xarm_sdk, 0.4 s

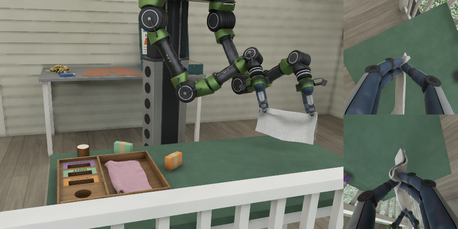R 541 78 204, 23 20 -95, -66 75 0, 0, tips 0 -13 145, 12 3 146, -12 2 146. L 690 209 205, 23 20 -95, 66 -75 0, 0, tips 0 9 146, 12 -4 147, -12 -4 147. Base. Camera 1429 -1094 575, -77 57 -28, 59 81 3
right.set_servo_cartesian([541.4, 78.2, 204.5, -179.9, 17.9, -139.0])
right.set_gripper_position(0)
right.move_thumb(0.0, -13.3, 145.4)
right.move_index(11.5, 2.6, 145.8)
right.move_middle(-11.5, 2.2, 146.5)
left.set_servo_cartesian([690.2, 209.0, 205.2, 179.8, -17.8, 41.2])
left.set_gripper_position(0)
left.move_thumb(0.0, 9.2, 145.5)
left.move_index(11.5, -4.1, 146.5)
left.move_middle(-11.5, -3.5, 146.6)
base.move(0.0, 0.0, 0.0)

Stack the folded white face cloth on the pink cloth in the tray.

right.set_servo_cartesian([541.4, 77.2, 204.7, -180.0, 17.9, -139.1])
right.move_thumb(0.0, 13.6, 130.3)
right.move_index(11.5, -16.8, 135.0)
right.move_middle(-11.5, -18.5, 135.1)
left.set_servo_cartesian([690.7, 208.8, 205.0, 179.9, -17.9, 41.2])
left.move_thumb(0.0, -17.6, 129.6)
left.move_index(11.5, 16.4, 135.7)
left.move_middle(-11.5, 17.2, 134.9)
base.move(6.5, 1.8, -6.2)
